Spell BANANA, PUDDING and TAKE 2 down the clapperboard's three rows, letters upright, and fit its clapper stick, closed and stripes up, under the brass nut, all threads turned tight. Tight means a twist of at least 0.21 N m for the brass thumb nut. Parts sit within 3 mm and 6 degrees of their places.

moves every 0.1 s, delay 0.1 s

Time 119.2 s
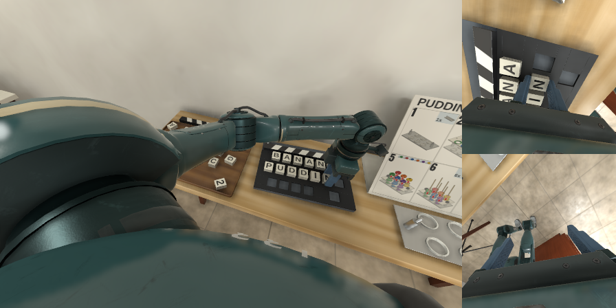C548 R606570227500600501571500430110e615539156 L582624334500600500475500403037e506571332 E545547

hold
L500497501
L500491500
L499483500500501500500
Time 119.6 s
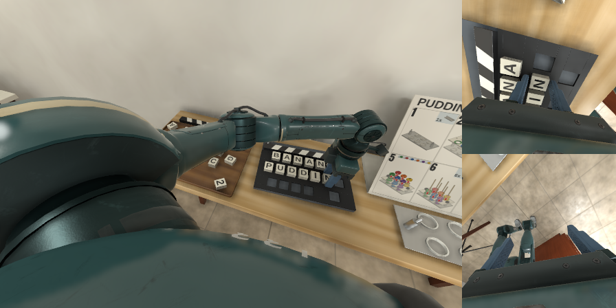C548 R606570228500600501571500430110e615539156 L582624334500600500475500403042e506571332 E545547

L494477501500504501500
L485477504500510501500
L470483509500520500500
L457492513499528500500
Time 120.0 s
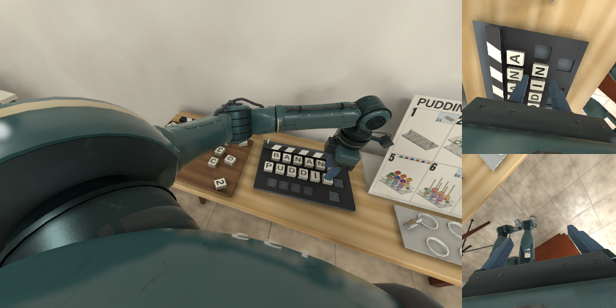C548 R606570228500600501571500430110e615539156 L577614335500600501465500406042e504568336 E545547

L448497515499534501500
L445500515499537501500
L444501515499538502500
L444501515499538502500
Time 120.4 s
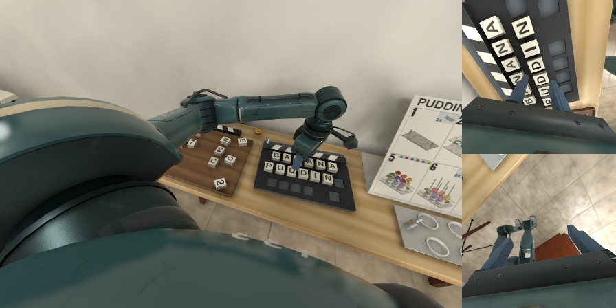C548 R606570228500600501571500430110e615539156 L555613342501600501423501436042e483568344 E545547

L444500516498538501500
L444501516498539501500
L445500516499538500500
L445501515499538500500
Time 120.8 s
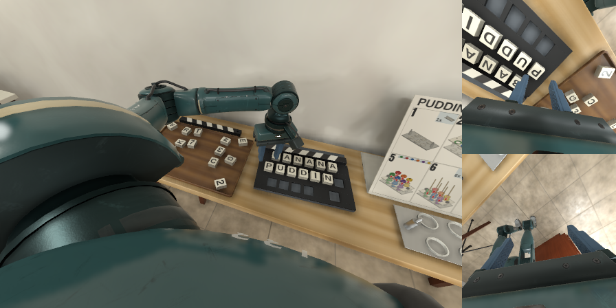C548 R606570227500600501571500430110e615539156 L531613349500600500401500488042e459564348 E545547

L447503515499537501500
L453506513499533501500
L462510511499526500500
L473513508499519500500
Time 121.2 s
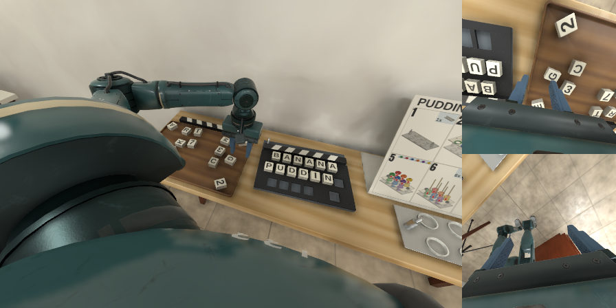C548 R606570227500600501571500430110e615539156 L510615355501600501407500538042e437557344 E545547

L484513505499511500500
L493509502500505500500
L498505501
L500502500
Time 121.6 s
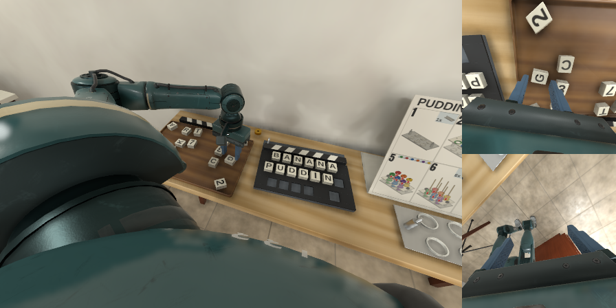C548 R606570227500600501571500430110e615539156 L504619357501600500414501551042e430555341 E545547

hold
hold
hold
L500504500
L500508500
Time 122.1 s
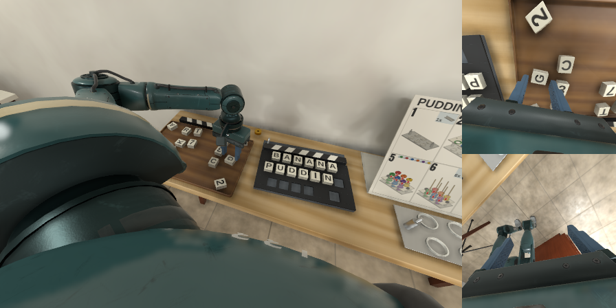C548 R606570228500600501571500430110e615539156 L504620357501600500414500551042e430555341 E545547

L500512500
L500513500
L500511500
L500506500
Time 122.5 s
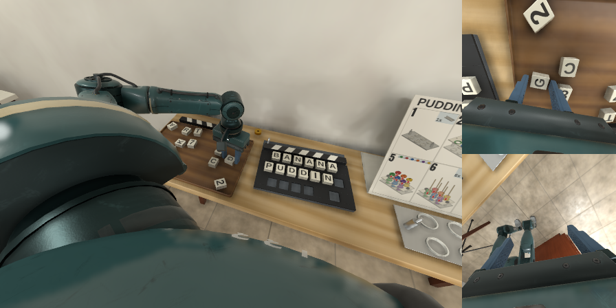C548 R606570228500600501571500430110e615539156 L504625357501600500414500551042e430556341 E545547

hold
hold
L500500500500500500486
hold
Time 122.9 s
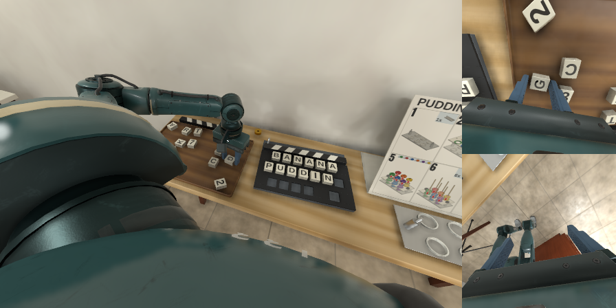C548 R606570228500600501571500430110e615539156 L504626357501600500414500551041e430557341 E545547

hold
hold
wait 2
L500490500
L501480500
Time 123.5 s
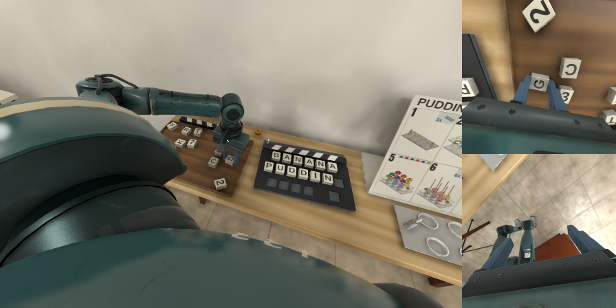C548 R606570227500600501571500430110e615539156 L504626357501600500414500551033e431557341 E545547

L505474499500497500500
L511475497500492501500
L528481492500483501500e523505510
L544488488501474500500e540511514
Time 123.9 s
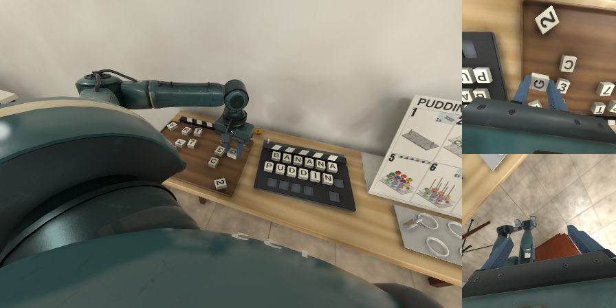C548 R606570228500600501571500430110e615539156 L507615356500600500410500543033e432555342 E545547

L556494485501467500500
L561499483501463500500
L562500482501462500500
L562500483502462499500
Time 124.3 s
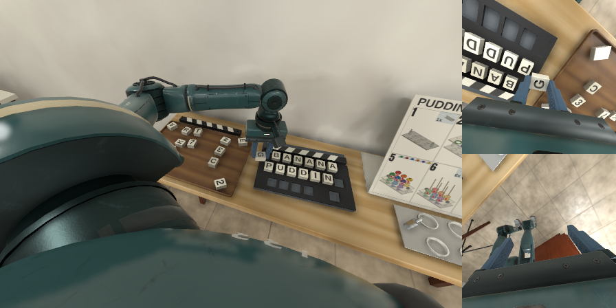C548 R606570227500600501571500430110e615539156 L531613349500600500400500495033e453562347 E545547

L563500483502462499500
L563500483501462499500
L563500482501462499500
L562499483502463499500
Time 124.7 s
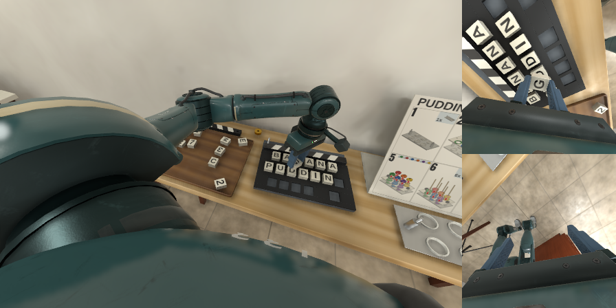C548 R606570227500600501571500430110e615539156 L558613341499600500419499442033e480567345 E545547

L560499483502463499500
L557500484501465498500e554493473
L547504487501471498500
L536508491501478499500
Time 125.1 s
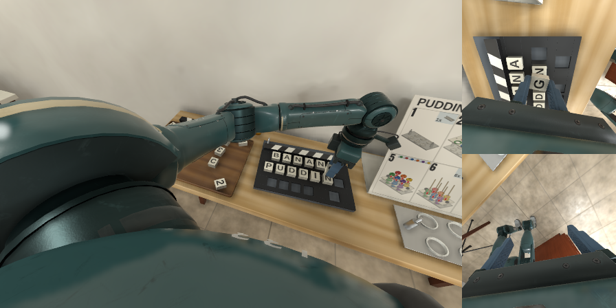C548 R606571228500600501571500430110e615539156 L583614333499600500458500409033e506567335 E545547

L522512495500487499500
L511514499500494499500
L503511501
L500506500
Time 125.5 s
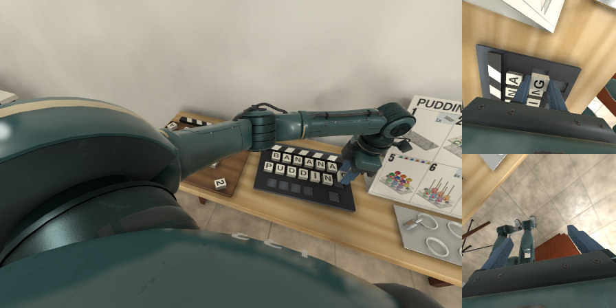C548 R606571228500600501571500430110e615539156 L591619331499600500474500403033e516566327 E545547

hold
hold
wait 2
L500503500
L500506500500499500500
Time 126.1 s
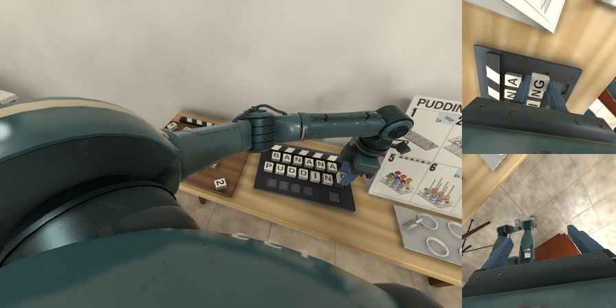C548 R606571227500600501571500430110e615539156 L591620331500600500474500403033e516567327 E545547

L500509499
L500510499
L500509500
L500507500
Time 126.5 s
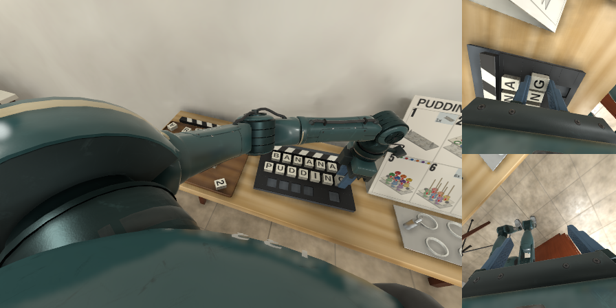C548 R606571227500600501571500430110e615539156 L591624331499600500475500403033e516569326 E545547

L500505500
hold
hold
L500500500
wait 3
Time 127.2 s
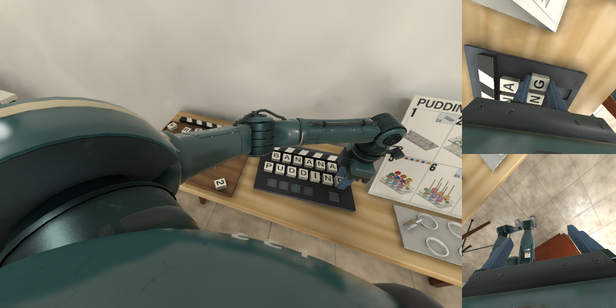C548 R606571227500600501571500430110e615539156 L591625331500600500475500403033e516569326 E545547

L500500500500500500510
L500500500500500500509
hold
hold
L500497500
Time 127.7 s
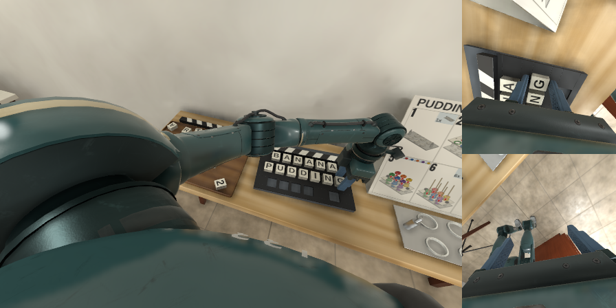C548 R606571227500600501571500430110e615539156 L591625331500600500475500403042e516569326 E545547

L500490500
L499482501
L494477503
L484477508
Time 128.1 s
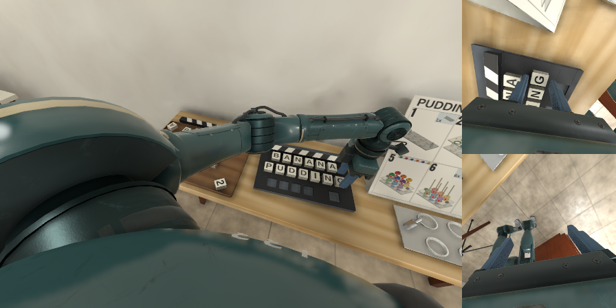C548 R606571228500600501571500430110e615539156 L591619331500600500475500403042e516568327 E545547

L469484516500499500500
L455491523
L445497528499499501500
L440500530499499501500
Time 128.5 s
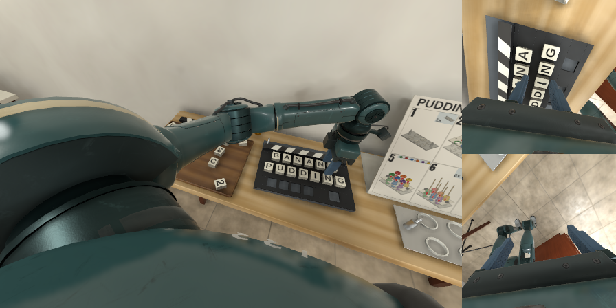C548 R606571227500600501571500430110e615539156 L576613339500600501476501403042e504568336 E545547

L440501530499498500500
L441501530e442497517
L441500530500499501500
L440500531500499501500
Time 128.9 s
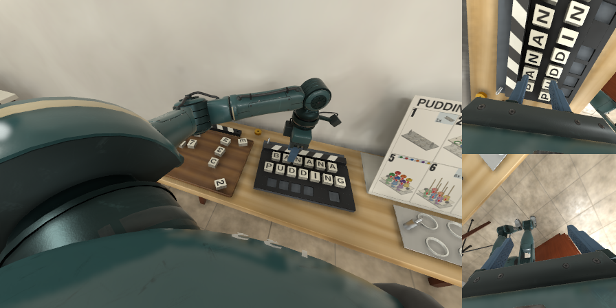C548 R606571227500600501571500430110e615539156 L550613353500600500478500402042e479570345 E545547

L441500530499499501500
L441501531499498501500
L442500530
L441500531500499500500
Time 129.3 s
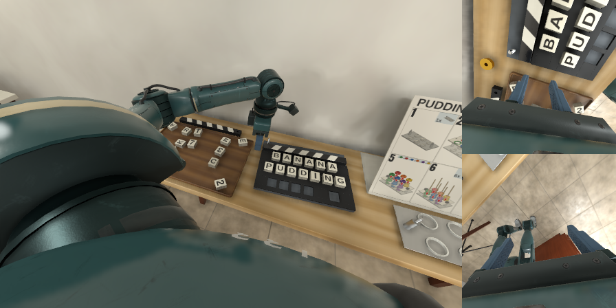C548 R606571227500600501571500430110e615539156 L525613366500600500480500402042e455566346 E545547

L441500530500499500500
L440500531499498500500
L441500531
L442501531500498500500
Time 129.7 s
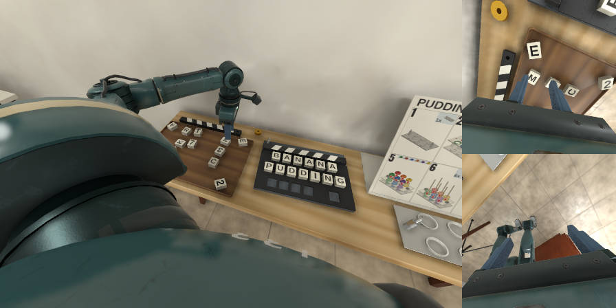C548 R606571227500600501571500430110e615539156 L499613379500600500482500402042e435559343 E545547

L444503529
L449506527500499501500
L459510522
L472513515500499500500
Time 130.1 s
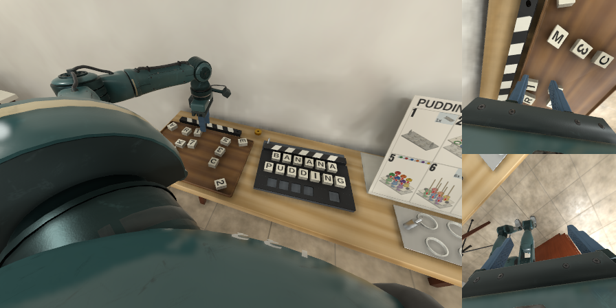C548 R606571228500600501571500430110e615539156 L476615392500600500484500401042e424552338 E545547

L484512508
L493509503
L498505501
L500503500
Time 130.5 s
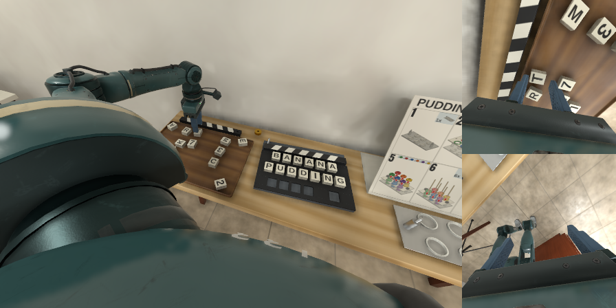C548 R606571227500600501571500430110e615539156 L469620395500600500484500401042e422552337 E545547

hold
hold
hold
L499504502
L498509503500501500500
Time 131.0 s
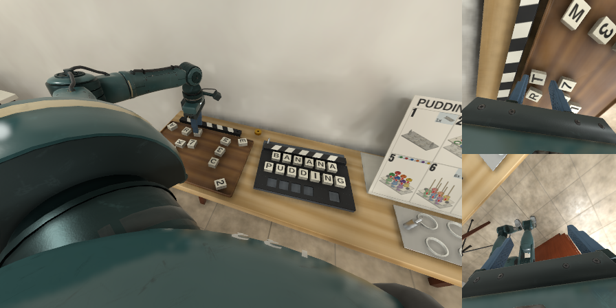C548 R606571228500600501571500430110e615539156 L470620395500600500484500401042e422552337 E545547

L499513502
L500514501
L500511500
L500506500
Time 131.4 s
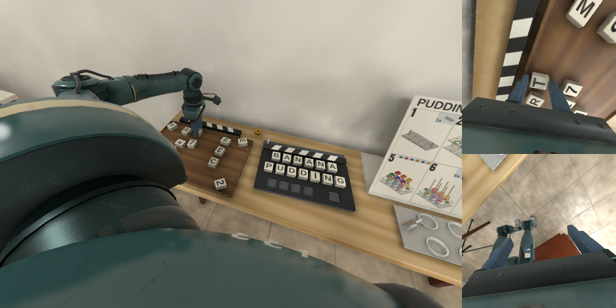C548 R606571228500600501571500430110e615539156 L469626396500600500483500401042e423554338 E545547

hold
hold
L500500500500500500486
hold
hold
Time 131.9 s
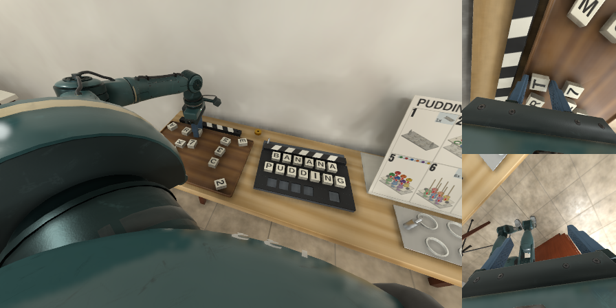C548 R606571228500600501571500430110e615539156 L469627396500600500483500401040e424554338 E545547

hold
hold
hold
L500490500
L501479499
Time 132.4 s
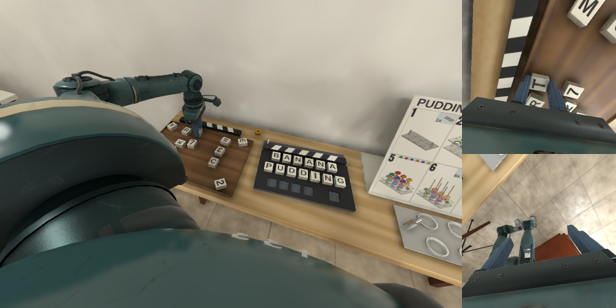C548 R606571227500600501571500430110e615539156 L469626396500600500483500401033e424554338 E545547

L504472497
L509471492
L521478480500501500500
L534487468
